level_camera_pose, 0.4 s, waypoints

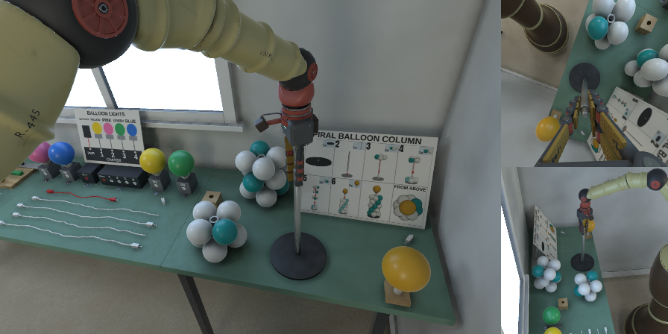R 69 495 601, 0 100 0, -17 0 99, 16. Camera 822, -6 60 80, 99 10 0
R517624400500600500483500599016

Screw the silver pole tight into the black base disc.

R517624400500600500495500600000
